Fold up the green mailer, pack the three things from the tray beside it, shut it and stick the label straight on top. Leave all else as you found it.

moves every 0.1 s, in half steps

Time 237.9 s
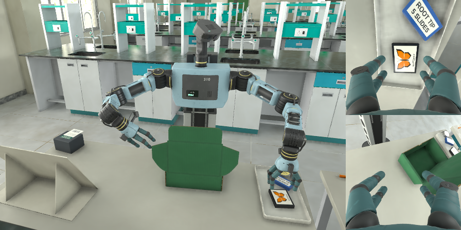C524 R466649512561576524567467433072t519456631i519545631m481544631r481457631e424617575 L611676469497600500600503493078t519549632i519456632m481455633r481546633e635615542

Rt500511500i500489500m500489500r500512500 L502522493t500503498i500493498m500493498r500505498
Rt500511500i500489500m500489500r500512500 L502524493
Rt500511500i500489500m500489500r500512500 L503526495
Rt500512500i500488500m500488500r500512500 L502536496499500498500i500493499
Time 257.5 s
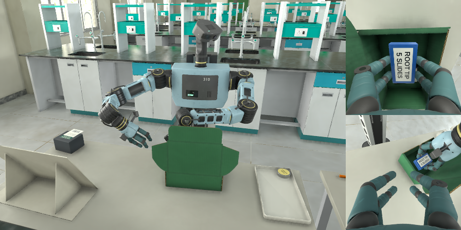C524 R465649512561576524567467433028t519478631i519522631m481522631r481478631e424617575 L511674508500600499518501598045t519530631i519469631m481470631r481531631e584619532

L503590503
L503582503
L503568503
L504548502
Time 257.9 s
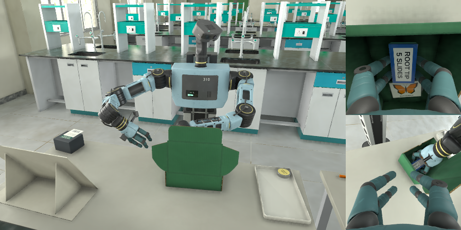C524 R465649512561576524567467433028t519478631i519522631m481522631r481478631e424617575 L511688508500600500518500598045t519530631i519469631m481470631r481531631e583626534

L501530502
L501516502
hold
hold
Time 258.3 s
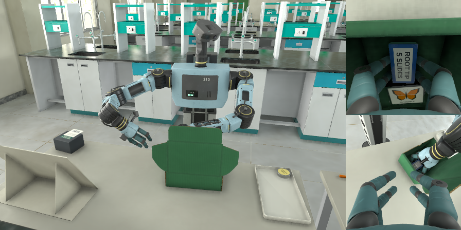C524 R465649512561576524567467433028t519478631i519522631m481522631r481478631e424617575 L511691508500600499518501598045t519530631i519469631m481470631r481531631e583627535

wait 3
L504498502
hold
L506498500
L504498502
hold
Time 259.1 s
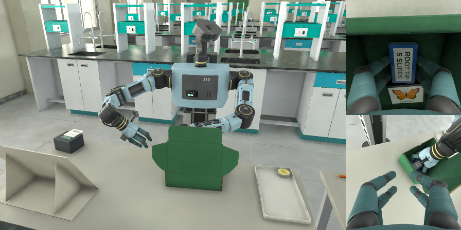C524 R465649512561576524567467433028t519478631i519522631m481522631r481478631e424617575 L511691508500600499518501598045t519530631i519469631m481470631r481531631e583627535

hold
Lt500494499i500510498m500510498r500490498
Lt500499500i500499500m500499500r500499500
Lt500502500i500498500m500498500r500502500
Lt500504500i500496500m500496500r500504500
Lt500507500i500494500m500493500r500507500
Lt500507500r500507500
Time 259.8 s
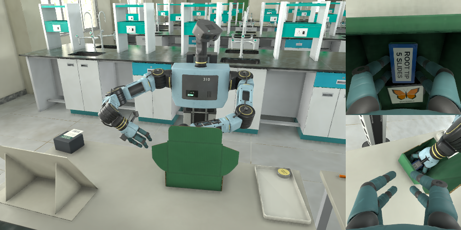C524 R465649512561576524567467433028t519478631i519522631m481522631r481478631e424617575 L511691508500600499518501598055t519536631i519464631m481465631r481536631e583627535

Lt500504500i500496500m500496500r500504500
hold
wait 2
L501492502
L503482503
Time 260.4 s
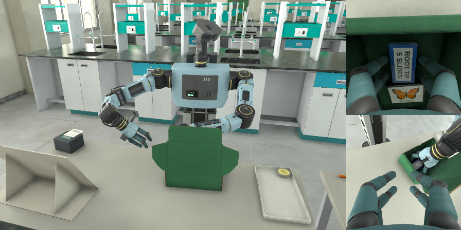C524 R465649512561576524567467433028t519478631i519522631m481522631r481478631e424617575 L511690508500600499518501598060t519538631i519462631m481462631r481538631e583627535

L503460503
L503434500
L503412500e504462486
L501400502e502452485
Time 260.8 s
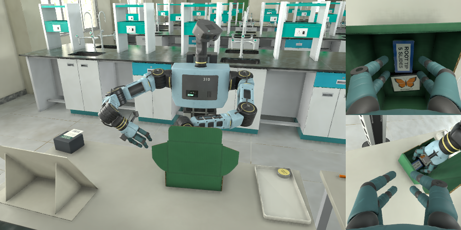C524 R465649512561576524567467433028t519478631i519522631m481522631r481478631e424617575 L511679508500600499518501598060t519538631i519462631m481462631r481538631e584624533

L525412505500508500500
L570442508502524499500
L613472508502540499500
L637490508502548499500
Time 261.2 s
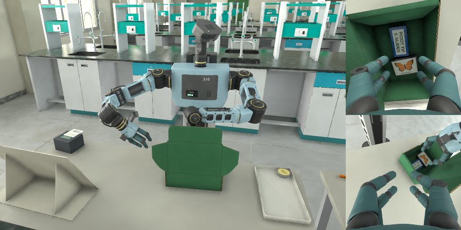C524 R465649512561576524567467433028t519478631i519522631m481522631r481478631e424617575 L523670509500600499532501595060t519538631i519462631m481462631r481538631e594619531

L644496510502552499500
L642498511502552499500
L642498511502552499500e627488533
L642498511502552499500e625482543
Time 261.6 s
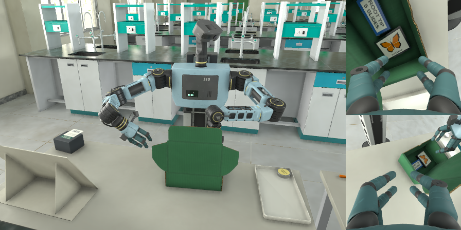C524 R465649512561576524567467433028t519478631i519522631m481522631r481478631e424617575 L546669510499600499559502581060t519538631i519462631m481462631r481538631e617619534

L644498510502552499500
L644500510502552499500
L644502510502550499500
L642502511500550497500
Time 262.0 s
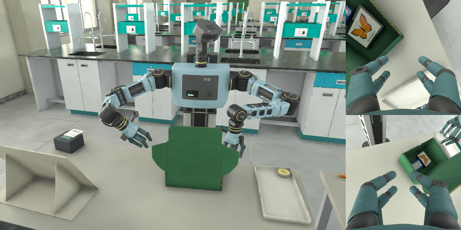C524 R466649512561576524567467433028t519478631i519522631m481522631r481478631e424617575 L570669511499600499580502560060t519538631i519462631m481462631r481538631e637615544

L642502511500552497500
L642502511500552497500
L643504508502552499500
L643504508502552499500
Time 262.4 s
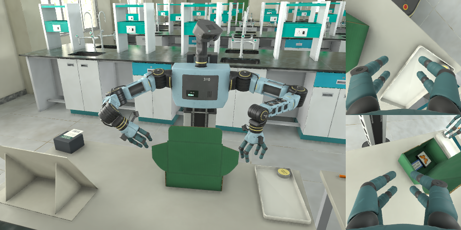C524 R466649512561576524567467433028t519478631i519522631m481522631r481478631e424617575 L594669512499600499594501533060t519538631i519462631m481462631r481538631e653611559

L643504508502552499500
L641504510500552497500
L641506510500550497500
L638504510499550498500
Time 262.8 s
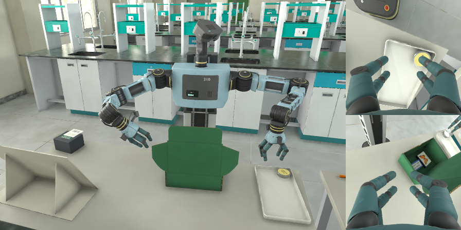C524 R466649512561576524567467433028t519478631i519522631m481522631r481478631e424617575 L618670513499600500600501504060t519538631i519462631m481462631r481538631e661606574

L616504508499542498500
L571500505
L530500503500512497500
hold
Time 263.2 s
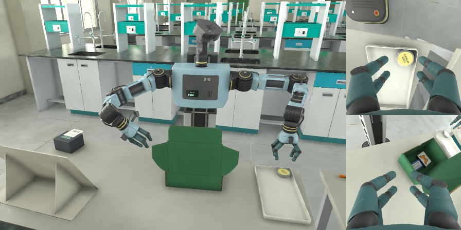C524 R466649512561576524567467433028t519478631i519522631m481522631r481478631e424617575 L630671514499600500599501488060t519538631i519462631m481462631r481538631e663603582

hold
L498498501500500500500
hold
L500498503
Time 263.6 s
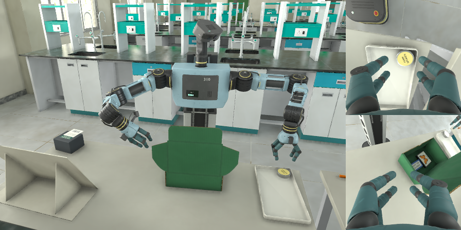C524 R466649512561576524567467433028t519478631i519522631m481522631r481478631e424617575 L630671513499600500599501488060t519538631i519462631m481462631r481538631e663603582

L498506501500502500500
L495538488500506500500
L492572478500512500500
L492584478
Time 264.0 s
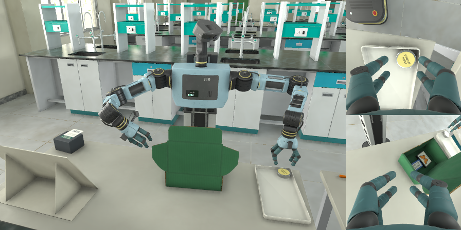C524 R466649513561576524567467433028t519478631i519522631m481522631r481478631e424617575 L629678511499600500599501484060t519538631i519462631m481462631r481538631e662604579

L495574488
L497552497499502498500
L497536503
L494522502
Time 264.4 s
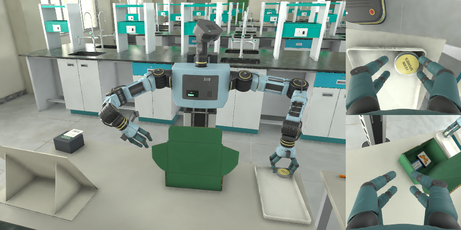C524 R466649512561576524567467433028t519478631i519522631m481522631r481478631e424617575 L629687510500600500598500483060t519538631i519462631m481462631r481538631e661608575

L489514502
L484510500
L482512500
L484512500
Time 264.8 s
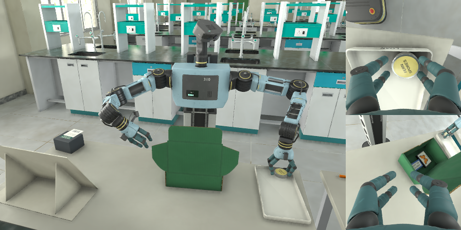C524 R466649512561576524567467433028t519478631i519522631m481522631r481478631e424617575 L626690510500600500598500483060t519538631i519462631m481462631r481538631e660609574

L489510502
hold
L497502503
hold
hold
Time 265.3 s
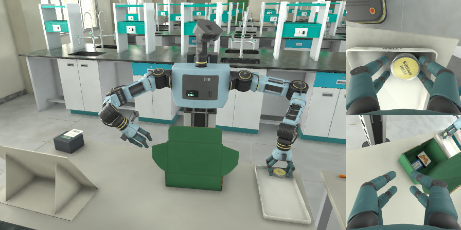C524 R466649512561576524567467433028t519478631i519522631m481522631r481478631e424617575 L625691510500600500598500483060t519538631i519462631m481462631r481538631e660610573

hold
hold
hold
L497498503
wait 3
Lt500495500i500505500m500505500r500495500
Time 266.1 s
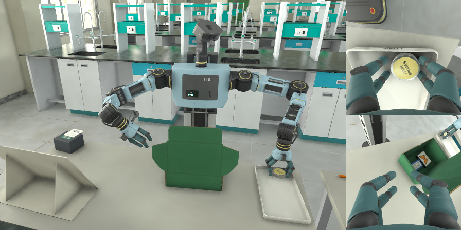C524 R466649512561576524567467433028t519478631i519522631m481522631r481478631e424617575 L625691510500600500598500483060t519538631i519462631m481462631r481538631e660610573

hold
Lt500495500r500495500
Lt500495500i500505500m500505500r500495500
Lt500495500i500505500m500505500r500495500
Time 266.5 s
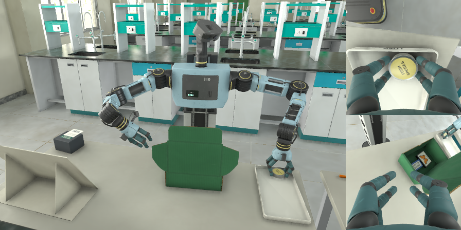C524 R466649512561576524567467433028t519478631i519522631m481522631r481478631e424617575 L625691510500600500598500483050t519532631i519467631m481467631r481533631e660610573

Lt500495500i500505500m500501500r500495500
Lt500498500m500505499
Lt500493499i500512498m500513497r500488498
Lt500488497i500520495m500522494r500481495
Lt500487497i500521495m500522495r500479495
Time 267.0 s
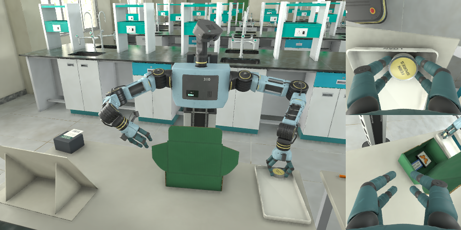C524 R466649512561576524567467433028t519478631i519522631m481522631r481478631e424617575 L625691510500600500598500483045t519530631i519469631m481469631r481531631e660610573

hold
Lm500520495
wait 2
L498492501
L498482501
L500462503
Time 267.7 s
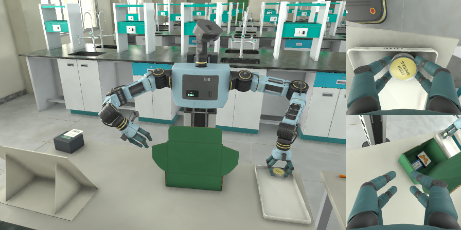C524 R466649512561576524567467433028t519478631i519522631m481522631r481478631e424617575 L625690510500600500598500483045t519530631i519469631m481469631r481531631e660609573

L493446501
L456444498
L412452497500498500500e486504462
L380466496e473514439
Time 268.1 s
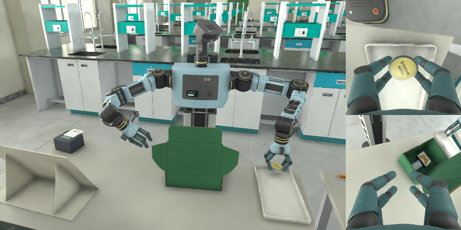C524 R466649513561576524567467433028t519478631i519522631m481522631r481478631e424617575 L619681510500600500599500483045t519530631i519469631m481469631r481531631e660608572

L367472497500496500500
L366470495
L365464498501496502500
L365466498
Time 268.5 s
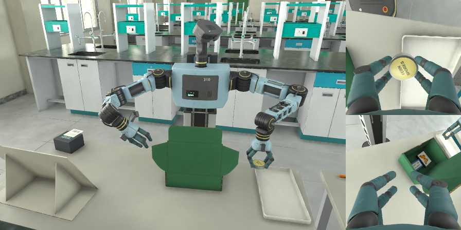C524 R466649512561576524567467433028t519478631i519522631m481522631r481478631e424617575 L596676509500600500599500485045t519530631i519469631m481469631r481531631e653612560

L364472496500496503500
L363474495e419514416
L363474495498496501500
L363474498
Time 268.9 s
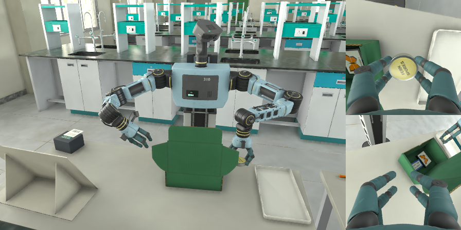C524 R466649512561576524567467433028t519478631i519522631m481522631r481478631e424617575 L573672508500600500599500487045t519530631i519469631m481469631r481531631e640615546

L363476498
L363482498498498501500
L363490498498496501500
L363494498
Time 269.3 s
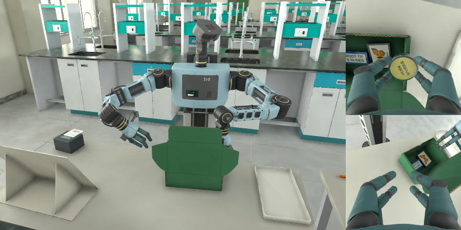C524 R466649512561576524567467433028t519478631i519522631m481522631r481478631e424617575 L550669507500600500599500489045t519530631i519469631m481469631r481531631e621616535

L368494498498496501500e380500466
L406494499e412494478
hold
R503498503 L489498502
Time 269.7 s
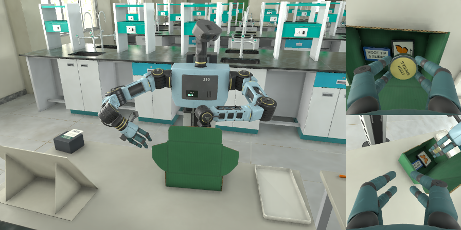C524 R465650512561576524567467433028t519478631i519522631m481522631r481478631e424617575 L532668507500600500600500490045t519530631i519469631m481469631r481531631e605616530

hold
hold
hold
hold
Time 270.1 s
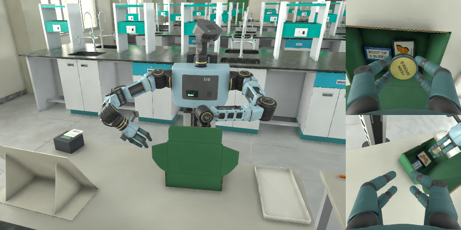C524 R466649512561576524567467433028t519478631i519522631m481522631r481478631e424617575 L532668507500600500600500490045t519530631i519469631m481469631r481531631e605616530

hold
L504500502
hold
hold
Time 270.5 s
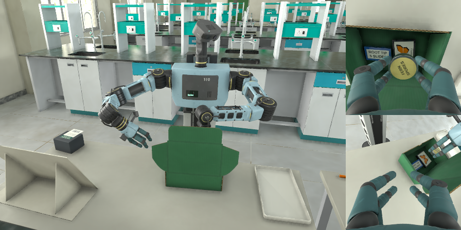C524 R465649513561576524567467433028t519478631i519522631m481522631r481478631e424617575 L532668507500600500600500490045t519530631i519469631m481469631r481531631e605616530

L503498500
hold
hold
L503530500
L504558502
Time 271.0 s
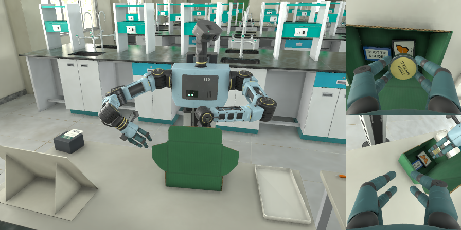C524 R465649513561576524567467433028t519478631i519522631m481522631r481478631e424617575 L532670507500600500600500490045t519530631i519469631m481469631r481531631e605616531

L504572502
L504564502500500500500i501520495m501519496r501480495
L501556502
L501550502
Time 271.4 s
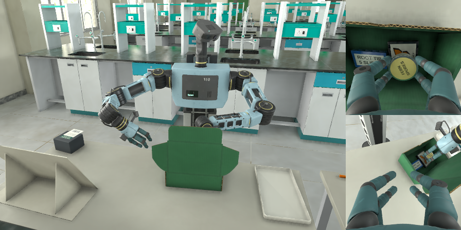C524 R465649512561576524567467433028t519478631i519522631m481522631r481478631e424617575 L532682507500600500600500490045t519530631i519469631m481469631r481531631e605621532

L503542503i501520495m501520495r501480495
L503530503i501520495m501520495r501480495
L503516503i501520495m501520495r501480495
Li501520495m501520495r501480495
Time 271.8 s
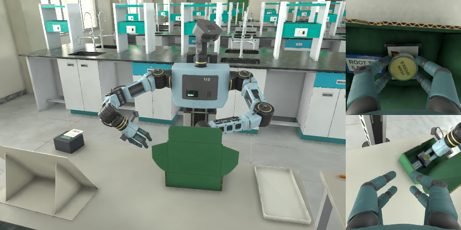C524 R465649512561576524567467433028t519478631i519522631m481522631r481478631e424617575 L532687507500600500600500490045t519530631i519469631m481469631r481531631e604624533

Li501520495m501520495r501480495
Li501520495m501520495r501480495
Li501520495m501520496r501480495
Li501520495m501520496r501480495
Lt499494499i501510498m501510498r501490498
Lt500499500i500499500m500500499r500499500
Lt500502500i500498500m500498500r500502500
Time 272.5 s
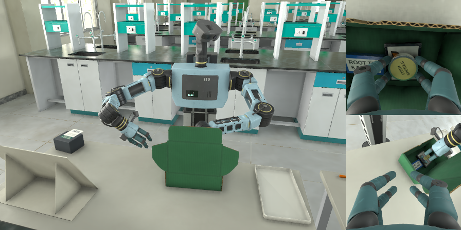C524 R465649512561576524567467433028t519478631i519522631m481522631r481478631e424617575 L532687507500600500600500490046t519530631i519468631m481468631r481531631e604624533

Lt500504500i500496500m500496500r500504500
Lt500505500i500497500m500497500r500504500
Lr500503500
hold
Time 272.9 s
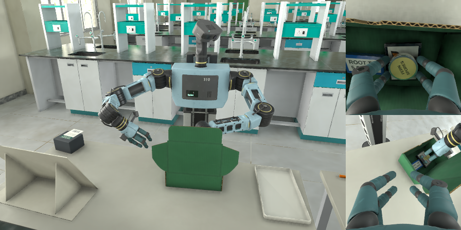C524 R465649513561576524567467433028t519478631i519522631m481522631r481478631e424617575 L532687507500600500600500490055t519535631i519465631m481464631r481535631e604624533

L501500502
Li500499500
hold
L501492502
L501482502
L501460502
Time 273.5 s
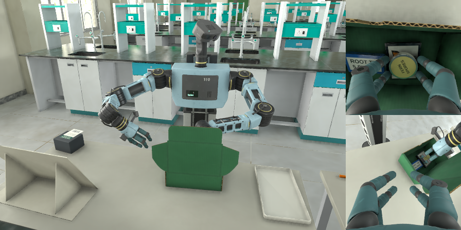C524 R465649512561576524567467433028t519478631i519522631m481522631r481478631e424617575 L532685507500600500600500490056t519536631i519464631m481464631r481536631e604624532

L501434502
L503420503
L503424503e502464490
L503444503
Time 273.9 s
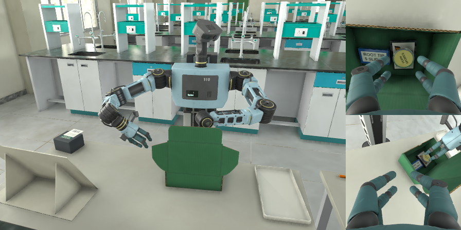C524 R465649513561576524567467433028t519478631i519522631m481522631r481478631e424617575 L532673507500600499600500490056t519536631i519464631m481464631r481536631e605619531

L503468500
hold
hold
hold
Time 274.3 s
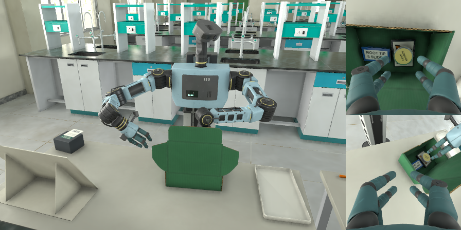C524 R465649512561576524567467433028t519478631i519522631m481522631r481478631e424617575 L532670507500600500600500490056t519536631i519464631m481464631r481536631e605617531

R509486495508508491500 L523478496495522507500t499494500i500506500m500506500r500494500
R514476488515518481500 L542454490489544512500t499488500i500512500m500512500r500488500
R518468481522524473500 L559436483485562516500i500512500m500512500r500488500
R520466480522526470500 L564432479483566517500t500497499i500506499m500506499r500494499
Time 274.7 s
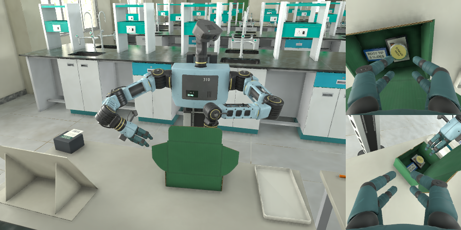C524 R467646510571567524557467425028t519478631i519522631m481522631r481478631e425618574 L538663504492600495594506466036t518525631i519474631m481474631r481526631e613615532

R518466479522526470500 L564432479485566519500t500487496i500520494m500520494r500480494
R518466479522528470500e509504489 L562434480485566519500t500497500i500506499m500506499r500494499
R520468480522528470500e506504492 L562434480483566517500t500488497i500517495m500517495r500483495
R521468479522528470500 L563434477482568519500t500504503i500494503m500493503r500507503
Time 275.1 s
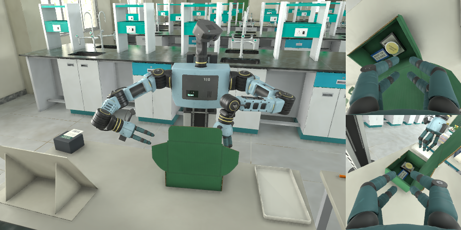C524 R471640506584550519538469413028t519478631i519522631m481522631r481478631e427618572 L549652500478597491573510432015t518517629i519486628m481486628r481514628e627611537

R521470479522526470500 L561434473482568519500t500504502
R523470477522526470500 L562436467485568519500i500490503m500490503r500510503
R524472476522526470500 L558440463485566519500
R524474476523528469500 L555446457485568519500
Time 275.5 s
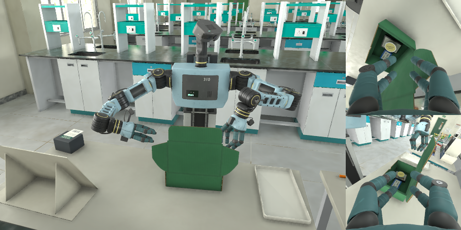C524 R475634501594533511519476405028t519478631i519522631m481522631r481478631e428621572 L558641494464593494540509409029t518523631i519478631m481477631r481522631e637609542

R523474475523528469500 L552452447485568519500
R524476476522528470500 L547456435486568517500
R526476475522528470500 L545460429486568517500
R526476475521528469500e505534514 L540464430486564517500e458484467
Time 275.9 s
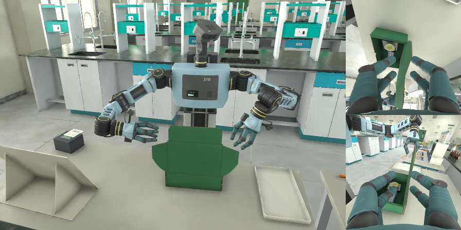C524 R479630496599515498500488401028t519478631i519522631m481522631r481478631e428624574 L566634483453588504500504400030t518523631i519477631m481477631r481523631e636608541

R526476475522526467500e512542514 L529476454489546512500
R526478478522526470500e513544512
R517484486514518480500e511532509
R509490495506510489500 L500498503
